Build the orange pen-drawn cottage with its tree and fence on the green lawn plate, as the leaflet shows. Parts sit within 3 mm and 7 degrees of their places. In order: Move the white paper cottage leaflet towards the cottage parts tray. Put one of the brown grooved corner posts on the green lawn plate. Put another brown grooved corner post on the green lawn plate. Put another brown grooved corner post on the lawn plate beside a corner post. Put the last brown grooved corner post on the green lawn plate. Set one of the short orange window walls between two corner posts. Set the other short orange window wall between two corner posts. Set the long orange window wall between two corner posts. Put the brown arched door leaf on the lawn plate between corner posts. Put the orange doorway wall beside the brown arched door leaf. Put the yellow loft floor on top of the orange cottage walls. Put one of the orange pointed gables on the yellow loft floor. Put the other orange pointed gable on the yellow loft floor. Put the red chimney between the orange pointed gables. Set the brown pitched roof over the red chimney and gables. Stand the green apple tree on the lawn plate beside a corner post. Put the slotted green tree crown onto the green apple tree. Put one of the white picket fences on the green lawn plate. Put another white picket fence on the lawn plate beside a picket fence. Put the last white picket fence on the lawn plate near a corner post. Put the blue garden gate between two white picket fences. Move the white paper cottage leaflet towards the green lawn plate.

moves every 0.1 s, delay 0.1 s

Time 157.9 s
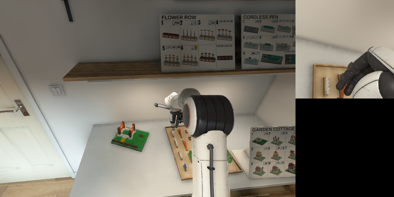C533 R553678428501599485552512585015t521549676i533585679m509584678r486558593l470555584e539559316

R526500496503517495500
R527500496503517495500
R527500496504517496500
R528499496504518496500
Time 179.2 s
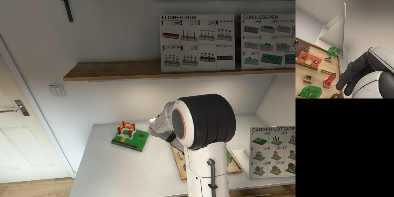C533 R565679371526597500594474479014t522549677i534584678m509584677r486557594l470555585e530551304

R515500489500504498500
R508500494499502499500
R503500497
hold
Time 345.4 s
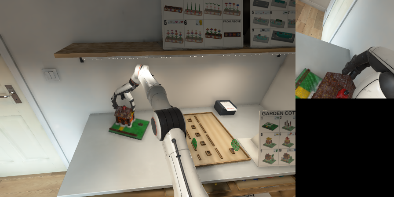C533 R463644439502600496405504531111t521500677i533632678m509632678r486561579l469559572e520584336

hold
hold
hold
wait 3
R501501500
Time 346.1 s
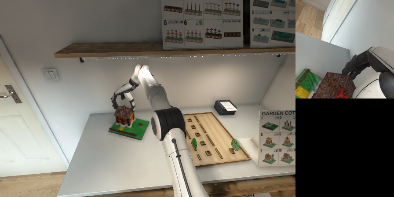C533 R463644439502600496405504531111t521500677i533632679m509632678r486561579l469559572e520584336

R501502500
R501503499
R501504499
R501504499
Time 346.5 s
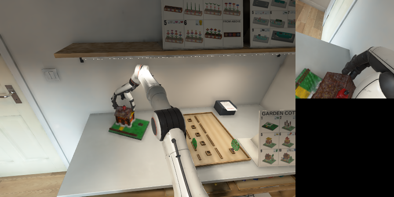C533 R462645439502600496405504531111t521500677i533632679m509632678r486561579l469559572e520585336

R501499499
hold
hold
hold
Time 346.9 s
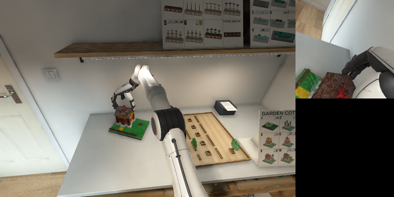C533 R462644439503600496405504531111t521500677i533632679m509632678r486561579l469559572e520585336

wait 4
R501500498
hold
R501500497
hold
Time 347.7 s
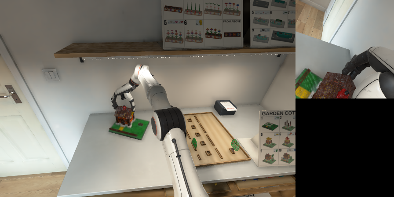C533 R463644439503600496405504531111t521500677i533632679m509632678r486561579l469559572e520584336

R500501498
R500501499
R501502499
hold
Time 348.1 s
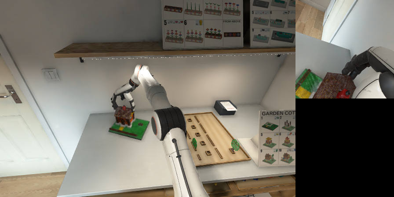C533 R462645438502600496405504531111t521500677i533632679m509632678r486561579l469559572e520583336

R501499499
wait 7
Rt502516501i499493500
R501499498
hold
R500499498
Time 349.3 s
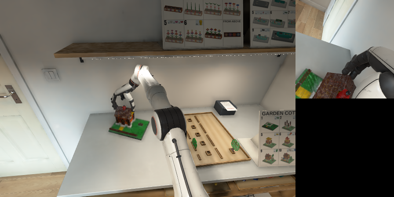C533 R462645438503600496405504531111t522500677i533632678m509632678r486561579l469559572e520583335

hold
Rt500515501
hold
hold
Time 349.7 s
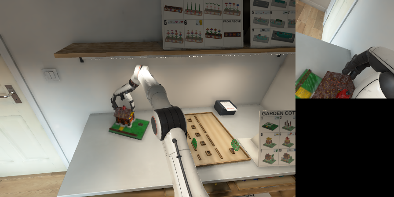C533 R462645438502600496405504531111t523500677i533632678m509632678r486561579l469559572e520582335

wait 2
R502499500t499515501m501492500
hold
R501499500
R501499500
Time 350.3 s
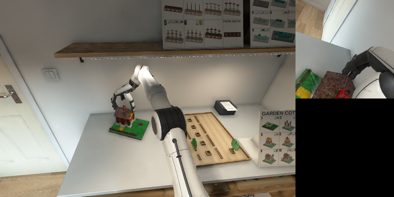C533 R462645438502600495405504531111t522500677i533632678m509632678r486561579l469559572e520583335

R501500500
R501501499
R501502499
hold
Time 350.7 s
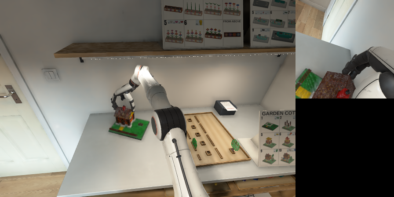C533 R462645438502600496405504531111t522500677i533632678m510632678r486561579l469559572e520583335

R501502499
R501499499
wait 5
Rt500508501i500496501m500495500
Rt500501500i500499500m500499500
Rt500499500i500501500m500501500
Rt500499500i500502500m500502500
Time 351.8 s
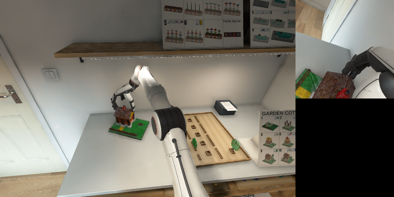C533 R462645438502600496405504531113t522499677i533633678m510633678r486561579l469559572e520583335

Rt500499500i500502500m500502500
Rt500498500i500503500m500503500
Rt500493500i500507500m500507500r500499502l500499502
Rt500494500r500497509l500499505
Ri500504500r500498506l500498504
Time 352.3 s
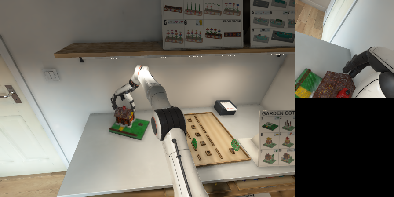C533 R462645438502600496405504531126t521493677i534640678m510639678r486560581l469559574e520583335

Rr500496506l501498507
R501497499m499501500r500497505
R501493499l500500504
R501488498r500500503l500500502
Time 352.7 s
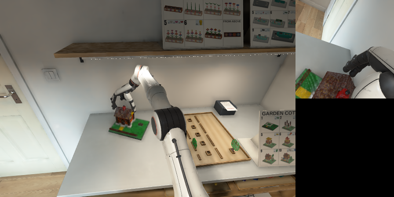C533 R462644438502600496405504531130t521491677i534642678m509642678r486555590l469556582e520583335

R501481497r500501502l501500502
R502478493r500501502
R503482485r500501502l501499502
R503488475
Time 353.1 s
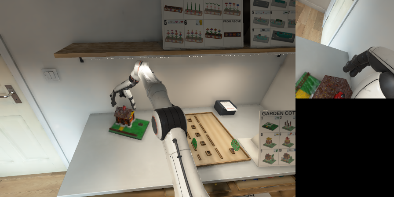C533 R463637436502600496405504531130t521491677i534642678m509642678r486556593l470556584e521582334

R503492466
R504497465
R504504469
R503509478
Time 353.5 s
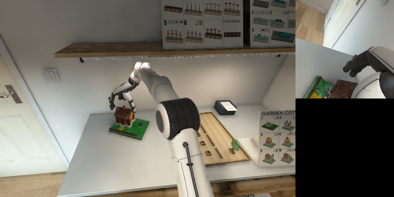C533 R464636422502600496405503532130t522491677i534642678m509642678r486557594l470555585e524563319

R502509487
R501506495
hold
R501501499
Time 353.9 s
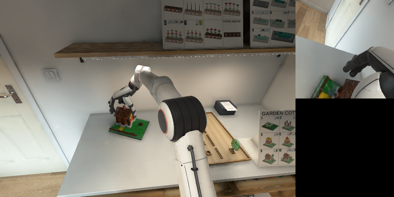C533 R464639418502600496405503531130t522491677i534642678m509642678r486557594l470555585e524561317

hold
hold
R505499498t500505500i500495500m500496500
R511499497t500510500i500490500m500490500
R520499495501502500500t500512500i500488500m500488500
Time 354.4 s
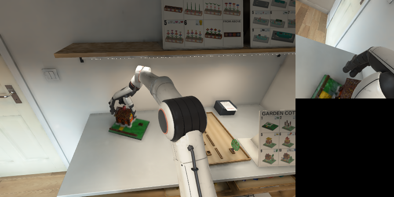C533 R466640418502600496405504531119t522496677i533636678m509637678r486557594l470555585e525560316

R528500492501505500500t500511500i500489500m500488500
R538500489500510500500t500511500i500488500m500488500
R545501488500515500500t500511500i500488500m500488500
R547501488501518500500t500510500i500489500m500488500
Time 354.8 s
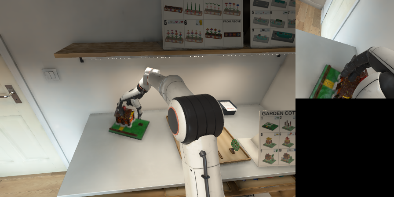C533 R481640414501600496411503545089t522511677i533620678m509621678r486557594l470555585e531553307

R545502487501518499500t500510500i500488500m500488500
R544502488501519499500t500509500i500488500m500488500
R541501489501519499500t500509500i500488500m500488500
R539500489500518498500t500509500i500488500m500488500
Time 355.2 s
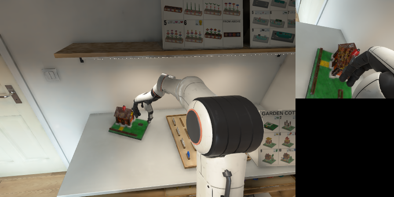C533 R498641410500600498425502566065t522521677i533607678m509608678r486557594l470555585e536547296

R537501489500518498500t500510500i500488500m500488500
R537501490501519498500t500510500i500487500m500488500
R536501490501518499500t500511500i500487500m500488500
R535501490501518499500t500511500i500494500m500495500
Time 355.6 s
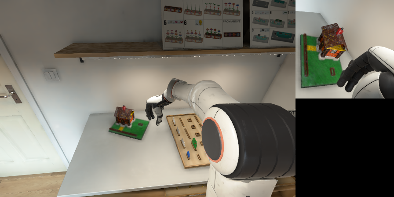C533 R516642405500600498449501586033t522535677i534589678m509590678r486557594l470555585e539543283

R534501491501519498500t500512500i500495500m500494500
R533500491501519498500t500502499i500497499m500498499
R532500491501518498500t500509497i499493498m500492498r500501498l500500498
R533501491501518498500t499504500i500499500m500499500r499500500l501500500
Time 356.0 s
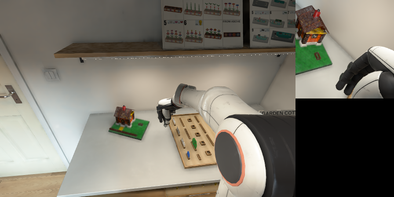C533 R529643402501600500473501596020t522544676i534584678m509585678r486557594l470555585e540541276

R531501492500518498500t500507498i500498499m500498499r500500499l500500499
R532501492500519499500t501515496i499494498m500494497r500501497l500501497
R532500492501519498500t500500501i500502501m500501501r500500501l500500501
R532501492501519498500t500502500i500500501m500499500r499500500l501500500
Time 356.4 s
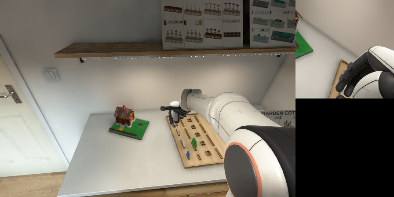C533 R543644398501600500501500600001t522557673i533578676m509579675r486558591l470556582e540540270

R532501492501519498500t499491503i501506501m500505502r500500503l500499502
R532501492500518498500t500495501i501503500l500500501
R531501492500518498500
R533500492501519498500t500499501
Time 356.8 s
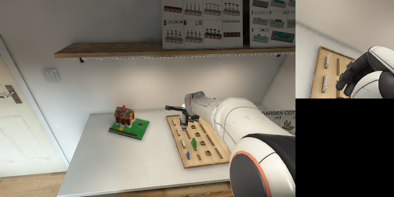C533 R559645394502600501532498595014t522549676i534584678m509584677r486557594l470555585e540540266

R534500492501519498500
R533501492500519498500
R533501492500519498500
R534501492500519498500
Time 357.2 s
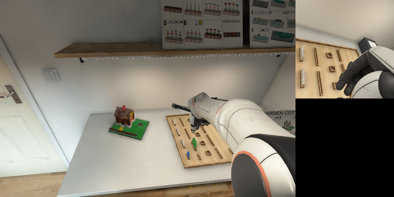C533 R571646391503600502555497583014t521549677i534584678m509584677r486557594l470556585e540540266

R535501492501519498500
R536501491501519498500
R536501491500519498500
R537501491500519498500
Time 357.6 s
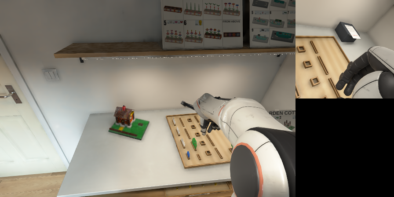C533 R586646387504600502576496565014t521549677i534584678m509584677r486557594l470556585e540540268

R539501491500519498500
R541502490501519499500
R543501490501519499500
R544502490500519498500
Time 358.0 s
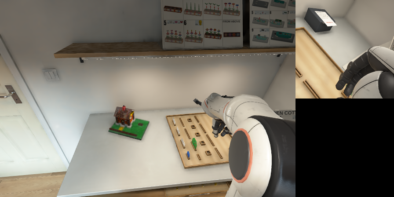C533 R606647382504600502593495537014t521549677i534584678m509584677r486557594l470556585e544541275

R543501490500518498500
R539501491500515498500
R532501492500511498500
R522501494500507498500
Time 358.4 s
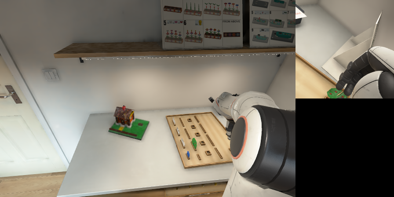C533 R622649378506600501599494516014t521549677i534584678m509584677r486557594l470556585e548543281

R513499497500504498500
R506499499500502499500
R502499500500501499500
R500499500
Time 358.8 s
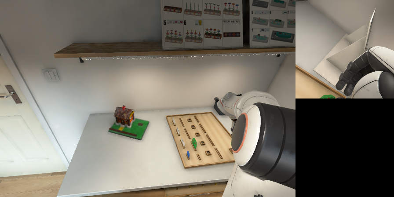C533 R626649377507600501599493512014t521549677i534584678m509584677r486557594l470556585e549543283

hold
hold
hold
R499500499
R498500499
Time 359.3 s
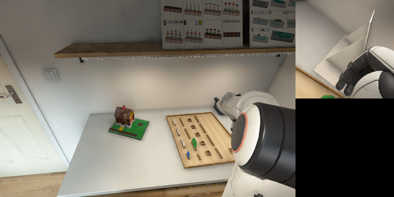C533 R626649377507600501599493512014t521549677i534584678m509584677r486557594l470556585e549543283

hold
hold
hold
R500503501
R501508502
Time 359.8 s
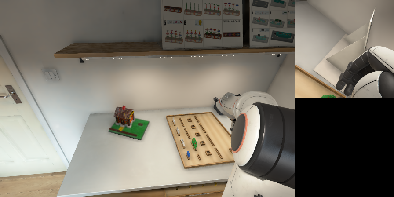C533 R626649377507600501599493512014t521549677i534584678m509584677r486557594l470556585e549543283

R501515501
R500520499
R499517499
R500510500
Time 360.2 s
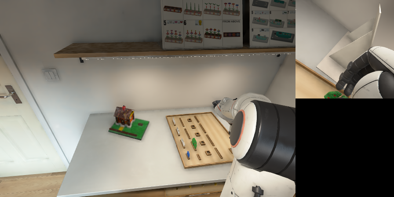C533 R626657378507600501599493512014t521549677i534584678m509584677r486557594l470556585e550544286

R500504500
hold
R499499499
hold
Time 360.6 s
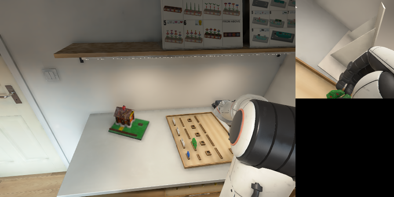C533 R626658378507600501599493512014t521549677i534584678m509584677r486557594l470556585e551545287

Rt500504500i500498501m500498501
Rt500506500i500496501m500496501
Rt500506500i500495500m500495500
Rt500506499i500493499m500494499
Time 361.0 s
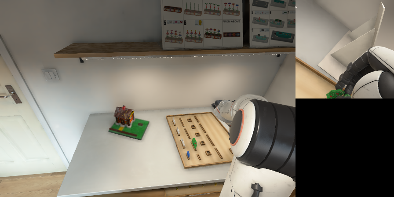C533 R626658378507600501599493512005t522554677i534581679m509580678r486557594l470556585e551545287

Rt500505500i500493500m500494500
Rt500502500m500495500
Rt500505498i499498499m500498499r500500499
Rt502517493i497494496m500494496r500500496l501500497
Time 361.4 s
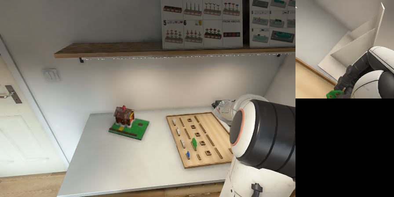C533 R626658378507600501599493512000t521555677i534576679m509576679r486557594l470556585e551545287

Rt503528488i497490494m499490493l501501496
Rt503529488i497487494m499488493r500500496
Ri497486494m499487493r500500496l501501496
Rr500500496
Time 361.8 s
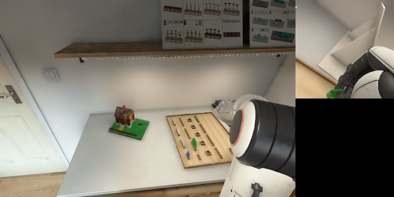C533 R626658378507600501599493512000t522558676i534577677m509577677r486557589l470557580e551545287

Ri497486495r500500496l501501497
R500495499r499501496l500501497
R500489499
R498480500500499500500t503527489r500501496l500501497
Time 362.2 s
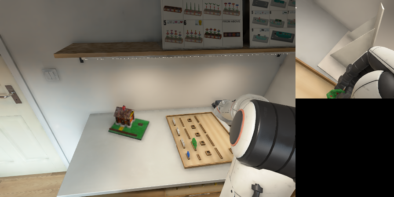C533 R626656378507600501599493512000t522558676i534576678m510577677r486558584l470558576e550544286

R494474502500498500500
R484471505500496500500r500501497l500501497
R473475509500494500500
R462481514500492500500r499502498
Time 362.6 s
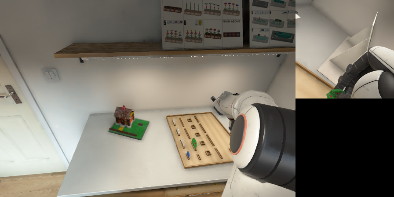C533 R619645380508600502598492518000t522558676i534576678m510577677r486559580l469559573e547542280

R454488517500491501500
R450492518500490501500
R448493519500488501500
R449494519500487501500
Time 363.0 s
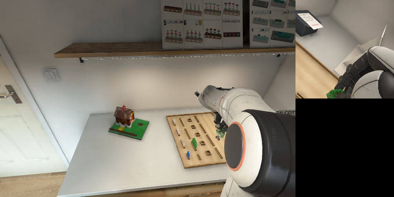C533 R601641387508600503595492530000t522558676i534576678m510577677r486560579l469559572e543542278

R449494519500487501500
R449494519500487501500
R449494519500487501500
R450494519500486501500
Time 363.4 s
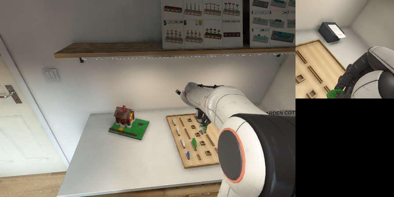C533 R579638396508600504587491548000t522558676i534576678m510577677r486560579l469559572e540541276

R450494518501486501500
R449494519501485502500
R450494519500485502500
R450494519500486501500
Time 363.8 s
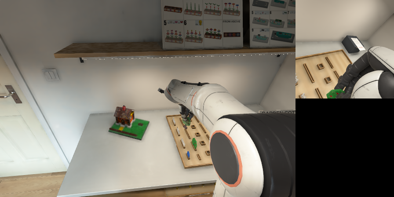C533 R557636404507600505575491565000t522558676i534576678m510577677r486560579l469559572e538541277

R449494518501486501500
R449494519501486501500
R451493519500487501500
R451494519500487502500
